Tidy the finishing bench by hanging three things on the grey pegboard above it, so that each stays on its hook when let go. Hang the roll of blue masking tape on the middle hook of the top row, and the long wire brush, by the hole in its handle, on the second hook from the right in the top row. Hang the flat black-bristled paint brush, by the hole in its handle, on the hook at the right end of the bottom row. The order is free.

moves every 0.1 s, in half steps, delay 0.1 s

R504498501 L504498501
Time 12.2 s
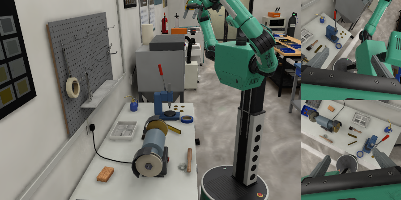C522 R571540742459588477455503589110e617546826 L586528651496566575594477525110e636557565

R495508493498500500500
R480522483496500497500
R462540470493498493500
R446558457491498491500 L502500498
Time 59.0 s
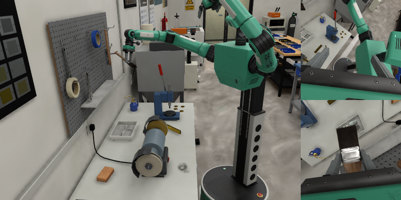C522 R452618741485598484455479413051e541578796 L586528651496566575594477525110e636557565

R480530501503500533500
R478530501503500531500
R476528500503500533500
R473526502503500533500
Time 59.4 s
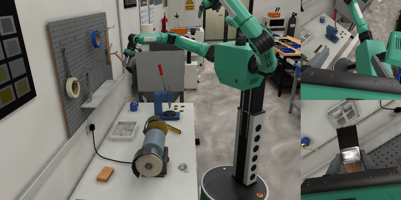C522 R447624742462592487461472412051e544582802 L586528652496566575594477525110e636557565

R471524502505500531500
R469522503503500531500
R469522503505500531500
R468522509509498532500
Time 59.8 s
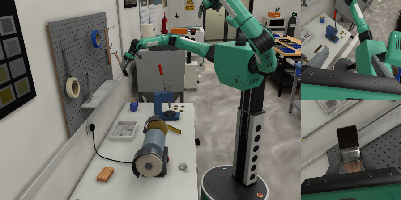C522 R440629743441580490469466411051e545586806 L586528651496566575594477525110e636557565

R469520516514496528500
R470520524520494525500
R471520530527494522500e491520495
R472518538531494519500
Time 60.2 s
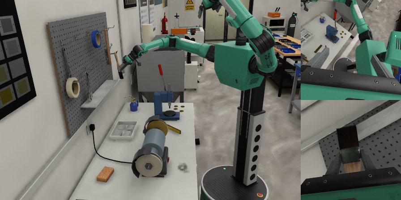C522 R432633746425566496478470407051e546589808 L586528651496566575594477525110e636557565

R473514542534494515500
R477510545535496509500
R481508542535498507500
R490504527522500503500
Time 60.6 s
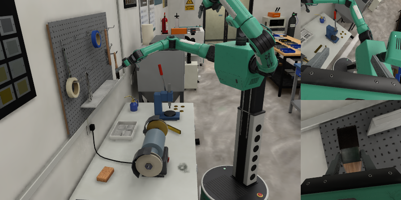C522 R426636755416554507485490402050e545591808 L586528651496566575594477525110e636557565

hold
hold
hold
R502498498500500500500
hold
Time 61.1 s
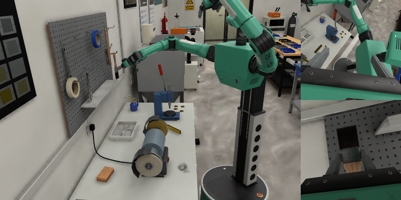C522 R425636758415551512485499401050e545592807 L586528651496566575594477525110e636557565

hold
R504498501
hold
R504496499
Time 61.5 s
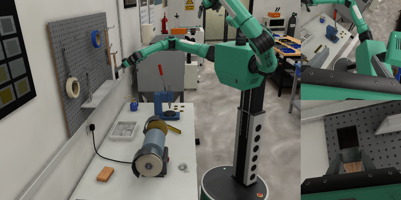C522 R425636758415551512486499401050e545592808 L586528651496566575594477525110e636557565

R504496499500500502500
hold
hold
R504496499
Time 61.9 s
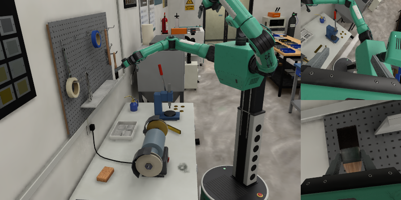C522 R425636758415551512486499401050e545592808 L586528651496566575594477525110e636557565

R504496499500500500524
hold
hold
hold
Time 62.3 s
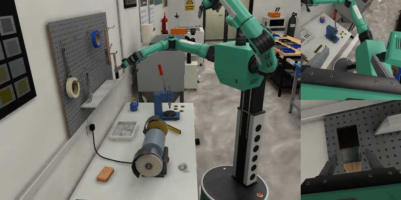C522 R425636758415551512486499401074e545592808 L586528651496566575594477525110e636557565

hold
R519500497500500498500
R539504496501500496500
R557502495
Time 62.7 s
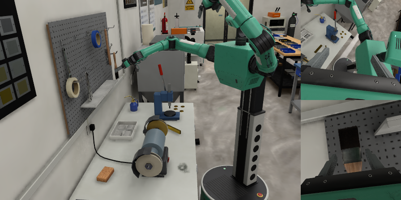C522 R427636758415552512486499401074e545592808 L586528651496566575594477525110e636557565

R568496492500502500536
R573488489
R575486487
R564484490
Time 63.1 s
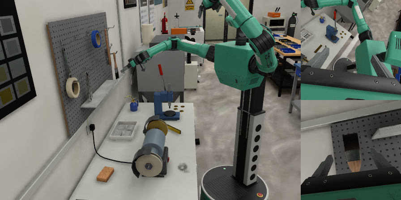C522 R440636756416552513485500401108e550594815 L586528652496566575594477525110e636557565

R548486491
R527492494
hold
hold
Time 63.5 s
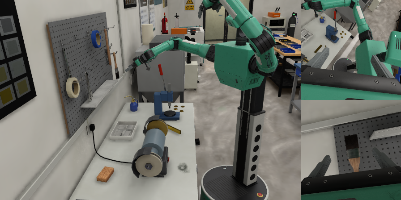C522 R449634755416552513485500401110e554595819 L586528651496566575594477525110e636557565

hold
hold
hold
R506494501
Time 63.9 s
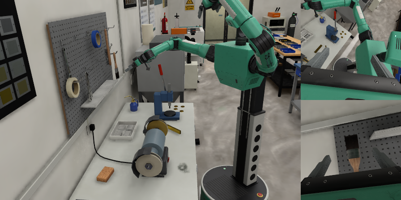C522 R448634755416552513485500401110e554595819 L586528651496566575594477525110e636557565

hold
hold
hold
hold
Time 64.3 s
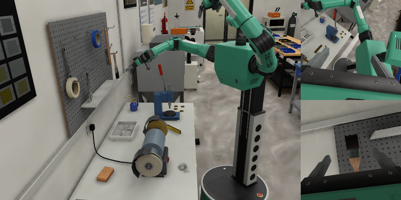C522 R449633755416552513485500401110e554595820 L586528651496566575594477525110e636557565

hold
hold
hold
hold
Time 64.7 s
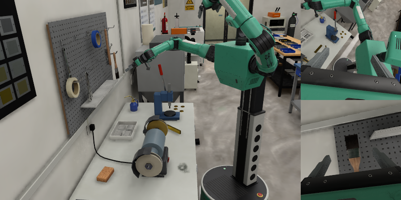C522 R448633755416552513485500401110e554595819 L586528651496566575594477525110e636557565

hold
hold
hold
hold
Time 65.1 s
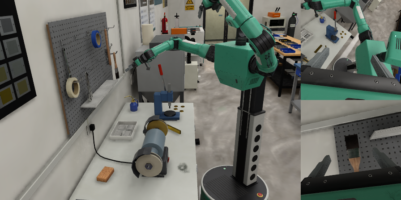C522 R449633755416552513485500401110e554595819 L586528651496566575594477525110e636557565

done
